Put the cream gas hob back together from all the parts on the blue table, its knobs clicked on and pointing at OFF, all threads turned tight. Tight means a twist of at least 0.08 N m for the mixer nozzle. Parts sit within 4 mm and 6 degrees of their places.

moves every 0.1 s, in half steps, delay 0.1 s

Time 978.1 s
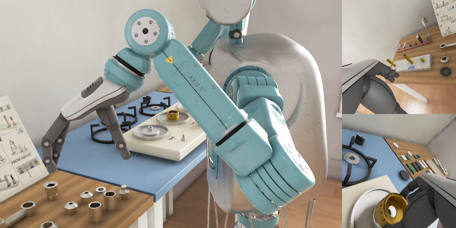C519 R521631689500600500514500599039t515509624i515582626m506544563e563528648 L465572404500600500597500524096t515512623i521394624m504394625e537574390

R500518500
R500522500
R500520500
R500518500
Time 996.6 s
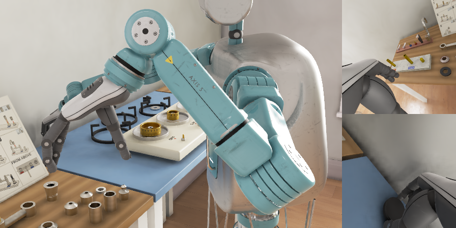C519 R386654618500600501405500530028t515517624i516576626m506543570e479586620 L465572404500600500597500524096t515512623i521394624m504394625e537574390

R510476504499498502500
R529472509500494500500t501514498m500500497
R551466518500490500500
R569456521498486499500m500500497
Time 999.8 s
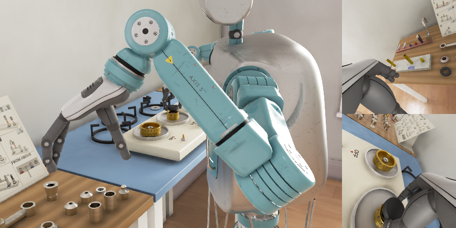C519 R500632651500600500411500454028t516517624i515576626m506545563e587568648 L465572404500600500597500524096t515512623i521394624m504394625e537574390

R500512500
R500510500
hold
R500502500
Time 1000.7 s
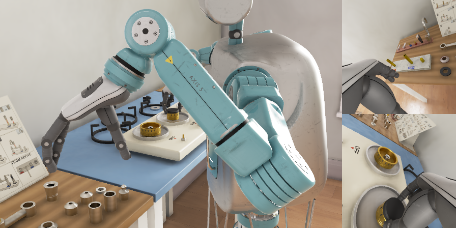C519 R499635651500600500411500454029t515517624i515576626m506545563e586568648 L465572404500600500597500524096t515512623i521394624m504394625e537574390

Rt501499500i500501500
Rt501499500i500501500
R500500500t500498500i500502499
Rt500497500i500503500
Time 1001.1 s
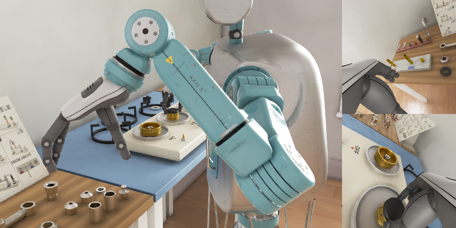C519 R499635651500600500411500454032t516515625i514578626m506545563e586568648 L465572404500600500597500524096t515512623i521394624m504394625e537574390

Rt499492500i500508500m500499504
Rt499488500i500512500m500498507
Rt500485500i501515500m500498508
Rt500488500i501512500m500500506
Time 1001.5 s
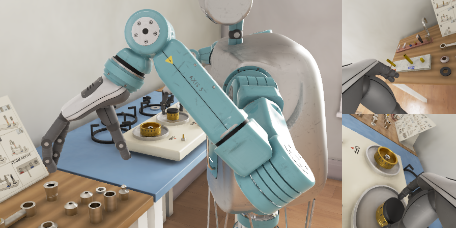C519 R499635651500600500411500454049t515503625i515591626m506543569e586568648 L465572404500600500597500524096t515512623i521394624m504394625e537574390

Rm500500504
hold
Rm500500502
R500498500
R500496500
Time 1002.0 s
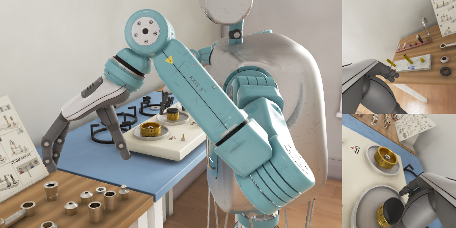C519 R499635651500600500411500454060t515496625i515598626m506543574e586568648 L465572404500600500597500524096t515512623i521394624m504394625e537574390

R500492500
R500486500
R500480500
R506476508500508500500
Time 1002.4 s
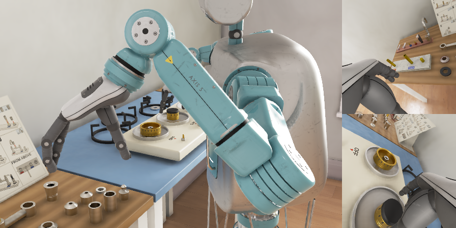C519 R499633651500600500411500454060t515496625i515598626m506543574e586568648 L465572404500600500597500524096t515512623i521394624m504394625e537574390

R517476523500520500500
R531478540500534500500
R541480554500546500500
R548486563500556500500e544484462
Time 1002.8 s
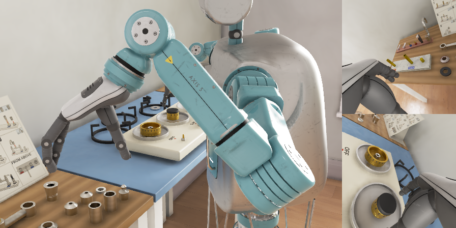C519 R504628657500600500404500471060t515496625i515598626m506543574e591566645 L465572404500600500597500524096t515512623i521394624m504394625e537574390

R554496571500564500500e540482460
R559504578500570500500e530474465
R562506581501572498500e523466470
R562504581501572498500
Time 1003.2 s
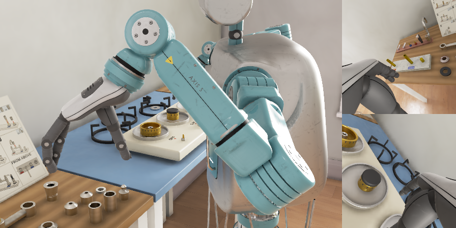C519 R517627675500600500403500524060t515496625i515598626m506543574e600560636 L465572404500600500597500524096t515512623i521394624m504394625e537574390

R561504579500570500500
R558508580500570500500
R559516581501572498500e493476502
R561522579503572500500e493502508
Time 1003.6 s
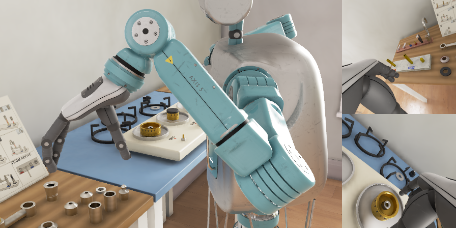C519 R530629692500600499428501569060t515496625i515598626m506543574e600552634 L465572404500600500597500524096t515512623i521394624m504394625e537574390

R561526579502570501500e496524510
R559528578500570500500e493538518
R558532580500570500500
R553536573501564498500
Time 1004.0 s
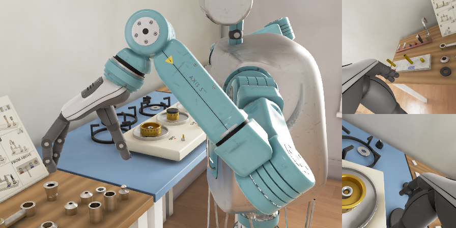C519 R543635708499600500470500595060t515496625i515598626m506543574e598558638 L465572404500600500597500524096t515512623i521394624m504394625e537574390

R545542561501556498500
R534544546501544498500
R522542533501530498500
R513530519500516500500
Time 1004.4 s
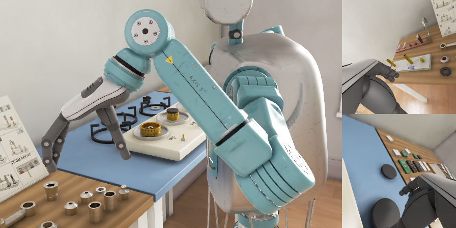C519 R550642718500600500500500600060t515496625i515598626m506543574e595564642 L465572404500600500597500524096t515512623i521394624m504394625e537574390

R505514507
hold
hold
hold
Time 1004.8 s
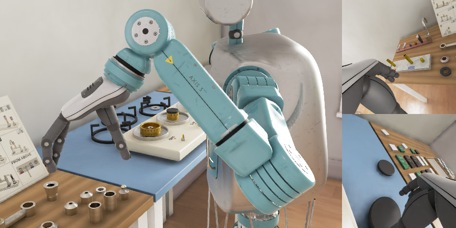C519 R551645719500600500505500600060t515496625i515598626m506543574e593567643 L465572404500600500597500524096t515512623i521394624m504394625e537574390

R500516500
R500532500501502498500
R499536502
R499530502500500500500
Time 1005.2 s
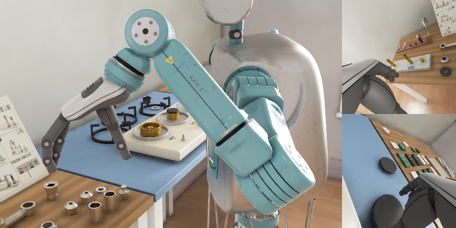C519 R551649719500600500506500600060t515496625i515598626m506543574e592569644 L465572404500600500597500524096t515512623i521394624m504394625e537574390

R500522500
R501516498
hold
hold
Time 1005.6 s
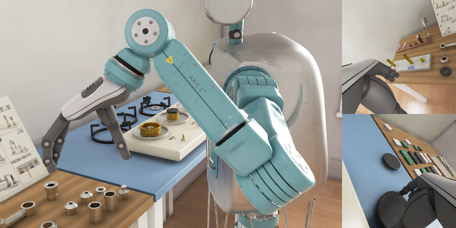C519 R551654719500600500505500600060t515496625i515598626m506543574e591571645 L465572404500600500597500524096t515512623i521394624m504394625e537574390

hold
Rt500504500i500497500
hold
Ri500497500
Rt500503499i500498499
Rt500504500i500498500
Rt500504500i500497500
Rt500501500i500496500
Rt500502500i499500500
Rt500507501i500496501m500500499
Rt500513501i500490501m500500497
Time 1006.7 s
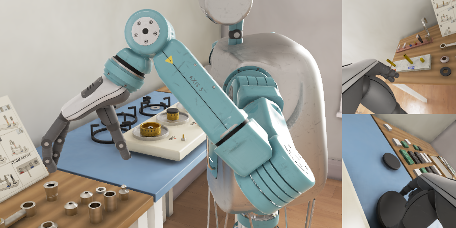C519 R551654719500600500505500600051t516502624i515592626m506543574e591571645 L465572404500600500597500524096t515512623i521394624m504394625e537574390

Rt500514500i501487501
Rm500500497
Rm500500497
R500496500m500500497
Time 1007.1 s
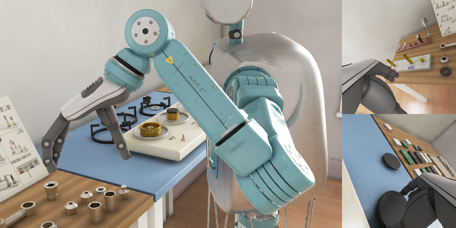C519 R551654719500600500505500600048t515504625i515592626m506544570e591571645 L465572404500600500597500524096t515512623i521394624m504394625e537574390

R500490500m500500497
R500482500
R497470497500498500500m500500497
R494454492500494500500e514482491
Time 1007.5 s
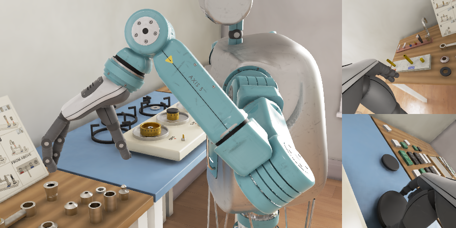C519 R551652719500600500505500600048t515504625i515592626m506544567e591570644 L465572404500600500597500524096t515512623i521394624m504394625e537574390

R489440482500488500500m500500497
R482432471500478500500
R470434455500466500500
R458440439500454500500m500501498
